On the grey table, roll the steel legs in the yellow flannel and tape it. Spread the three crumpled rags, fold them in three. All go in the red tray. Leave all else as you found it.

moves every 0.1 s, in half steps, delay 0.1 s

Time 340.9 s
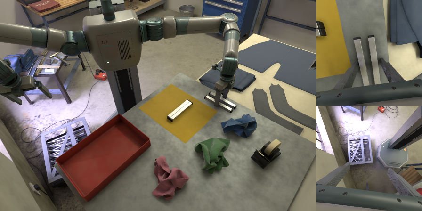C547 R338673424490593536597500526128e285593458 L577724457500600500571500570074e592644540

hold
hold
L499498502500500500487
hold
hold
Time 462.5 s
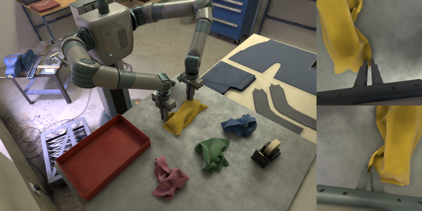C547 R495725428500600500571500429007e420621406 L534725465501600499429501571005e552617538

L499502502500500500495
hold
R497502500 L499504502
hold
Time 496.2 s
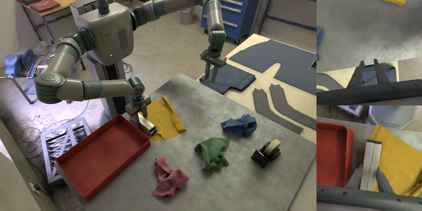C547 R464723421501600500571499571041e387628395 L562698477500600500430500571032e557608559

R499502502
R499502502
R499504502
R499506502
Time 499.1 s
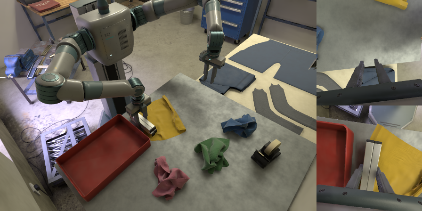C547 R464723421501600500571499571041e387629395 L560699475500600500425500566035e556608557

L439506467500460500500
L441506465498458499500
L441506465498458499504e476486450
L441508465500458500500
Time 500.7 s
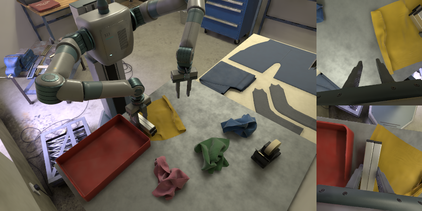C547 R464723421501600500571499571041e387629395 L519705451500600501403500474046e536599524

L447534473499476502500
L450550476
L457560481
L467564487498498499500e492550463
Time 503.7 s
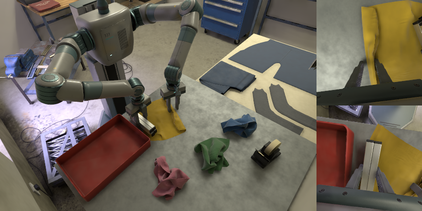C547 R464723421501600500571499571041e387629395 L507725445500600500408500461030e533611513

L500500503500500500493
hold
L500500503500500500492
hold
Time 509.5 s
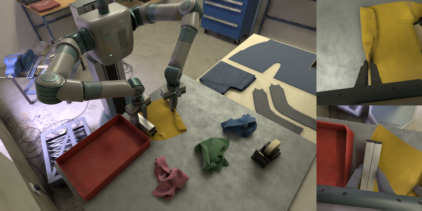C547 R463723421501600500571499571041e387629395 L507725445500600500408500461008e533612513

hold
hold
L500500503
hold
L500502503
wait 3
R500498503499500502510
R500498503499500502506
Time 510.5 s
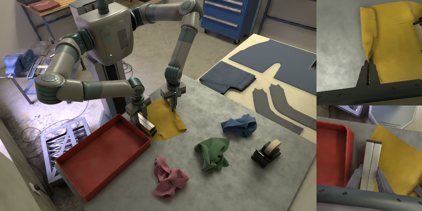C547 R463723421501600500571499571041e387629395 L507725445500600500408500461003e533612513

hold
hold
hold
hold
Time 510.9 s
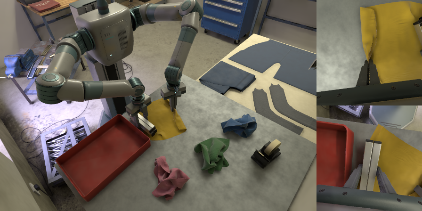C547 R464723421500600500571500571047e387628395 L508725445500600500408500461003e533612513

hold
hold
R502498504
hold
R502498504
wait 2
L500498503
L502494504
L502492507
L505490509
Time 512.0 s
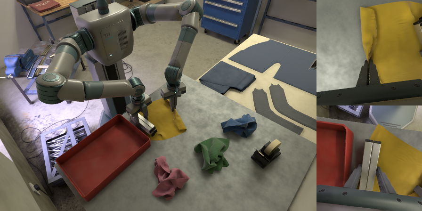C547 R464724421500600500571500571047e388629395 L508725445500600500408500461003e533612513

L507490511
L510490510
L510494510
L511496512498500499500
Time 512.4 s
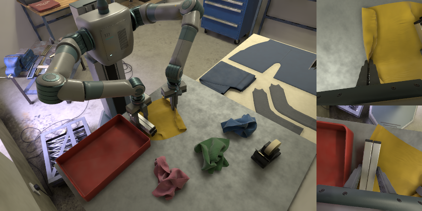C547 R464723421500600500571500571047e388628395 L509723446500600500408500461003e534611515

L513496513
L513496513
L513496513
L511498512
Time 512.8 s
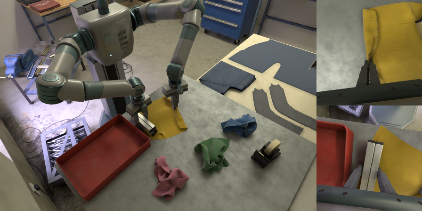C547 R464723421500600500571500571047e388628395 L510723448500600500408500461003e535610516

L511498512
L513498513
L513496513
L513496513e514512511
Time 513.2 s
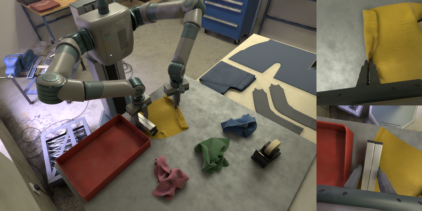C547 R464723421500600500571500571047e388628395 L512723449500600500408500461003e536610518

L513498513e516514513
L511498512e519518515
L511498512
L511498512
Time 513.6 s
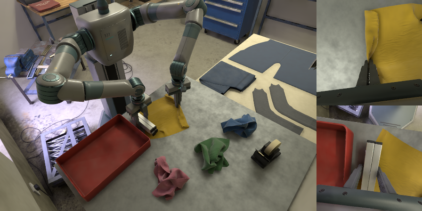C547 R464723421500600500571500571047e388628395 L515723451500600500408500461003e539611521

L511498512
L511498512e514514511
L513498513e514514511
L513498513e514512514
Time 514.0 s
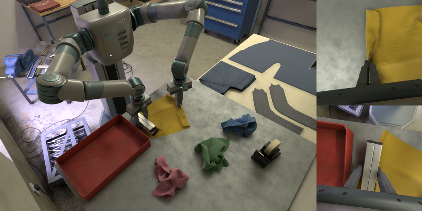C547 R464723421500600500571500571047e388628395 L517722453501600500408500461003e541612523

L513498513e508506509
L511498512e507504508
L511496512e507504508
L511496512e507504508
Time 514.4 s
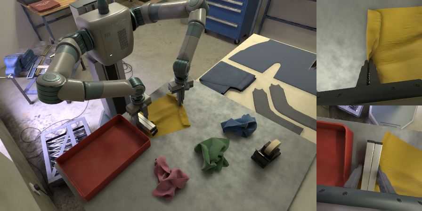C547 R464723421500600500571500571047e388628395 L519722454500600500408500461003e543612525

L511496512e507504508
L511498512e507504508
L511498512e507504508
L511498512e508506509
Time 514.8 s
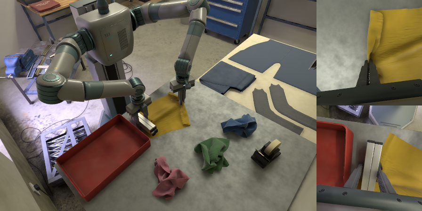C547 R464723421500600500571500571047e388629395 L521722455501600500408500461003e543612526

L510498510e506506505
L507498508e505506504
Le502502501
hold
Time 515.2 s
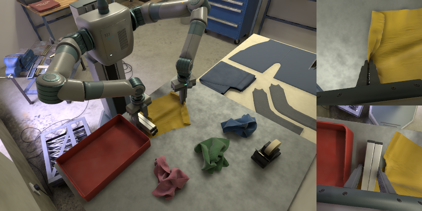C547 R464723421500600500571500571047e388628395 L522722457501600500408500461003e545612528

hold
hold
hold
L517498511
L537498522
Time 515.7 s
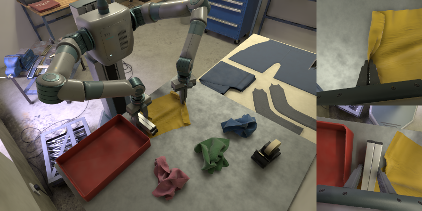C547 R464723421500600500571500571047e388628395 L522722457500600500408500461003e545612528

L565496537
L584496549500500503500e549536567
L590496554e551540574
L585498550
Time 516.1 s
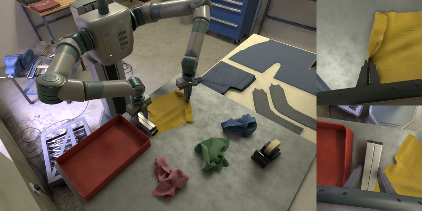C547 R464723421500600500571500571047e388629395 L533722462500600500408500461003e552615538

L570498541
L549498529
L527498517
L512498510501500498500
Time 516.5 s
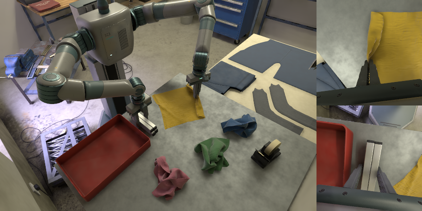C547 R464723421500600500571500571047e388628395 L544722468499600500408499461003e555617545

hold
hold
hold
hold
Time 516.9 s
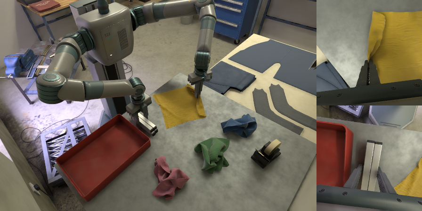C547 R464723421500600500571500571047e388628395 L546722469500600500408500461003e556617546

hold
L497498500
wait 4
R499492502500500500503 L499496502500500500513
R499486502500500500504 L499496502498500499529
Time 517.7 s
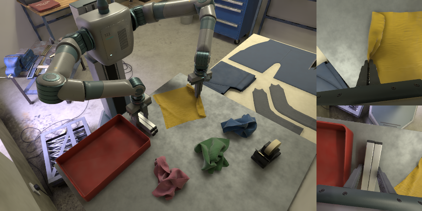C547 R464723421500600500571500571047e388628395 L545722469500600500408500461003e555617545

R499482502 L499494502
R499482502
R499486502
hold
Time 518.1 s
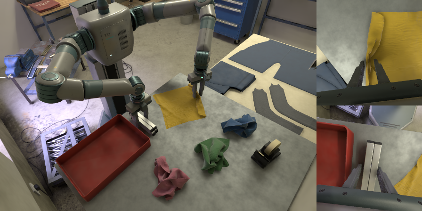C547 R464721421500600500571500571051e387627395 L545721469500600500408500461032e555617546

L499498502
hold
hold
R499486502 L499480502
R500470503 L496464502
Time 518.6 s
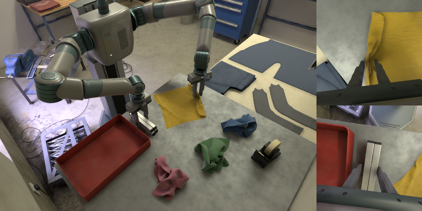C547 R464720421500600500571500571051e387627395 L545721469500600500408500461032e555617546

R500450503 L485446503500502500500
R503438503498502499497 L468442505
R516440500498506499500 L443454508500504500500
R532454498500512500500 L419474512e484470487
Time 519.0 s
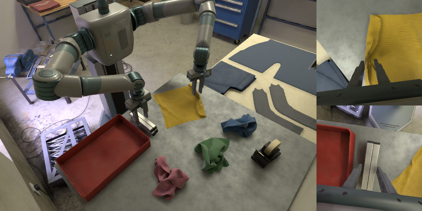C547 R464713421500600500571500570048e386623396 L542713469500600500408500462032e554612547

R552474496500520500500 L403490512500504500500e482474478
R566490494500526500494 L396498514500504500500e480476471
R575498493500528500500 L395498513500504500500e479480468
R577502493500528500497 L392498513502506501500e478482464
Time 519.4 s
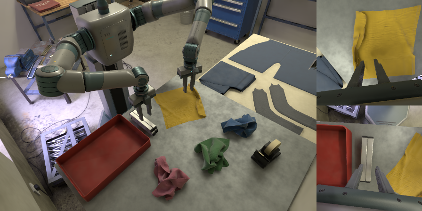C547 R471708420500600500577500563042e392621397 L529711471501600500407500464032e552608545

R579504491500528500500 L392498513e476482463
R579504491498530499496 L392498513500506503500e473484457
R579502491498530499500 L392498513
R577502493498530499497 L392498513499506502500
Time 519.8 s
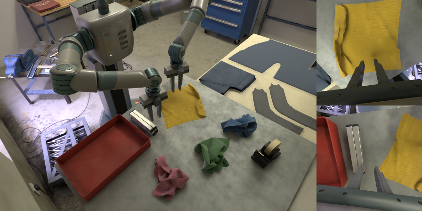C547 R485709418500600500587500550035e404622400 L511711473500600500406500466032e547604539

R575506493498528499500e571512526 L392500513
R568514495500528497500e562514524 L396502514500506500500
R548530500500520497500 L407510510
R529546505 L421524506
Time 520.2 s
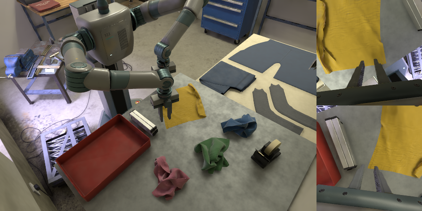C547 R497711417500600500594500534032e415623404 L494712475500600499405500469032e541600531

R511556509 L450544498
R503556512 L475558493
R500548510 L493558492
R497536510 L499546494
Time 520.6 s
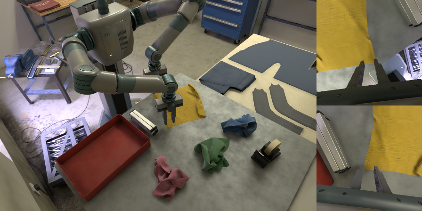C547 R501720418500600500596500530032e420629405 L484719475500600500405500470032e536605521

R498520506 L500528497
L500512500500502500500
hold
hold
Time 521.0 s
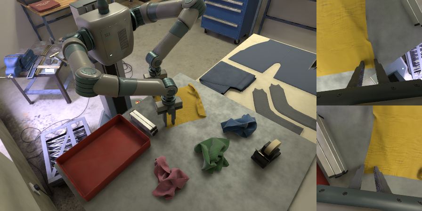C547 R501724419501600500595499530032e420631405 L484724474500600500405500470032e537608519

hold
hold
R502500504 L500500503
R506502505 L502502504
R506504505
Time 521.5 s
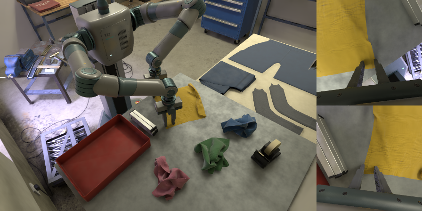C547 R501724419501600500595499530032e420631405 L484724474500600500404500471032e537608519

R505506504
R500506503
R499508502 L499500502
R499506502 L500502500
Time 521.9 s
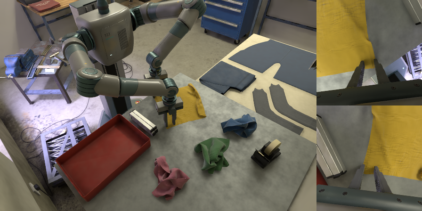C547 R502725419501600500596500530032e421631405 L484724474500600500404500471032e537608520

R499504502500500500496 L500502500500500500496
R500504503 L502502501
R502504504500500500495 L503502503500500500495
R505504504 L505502504
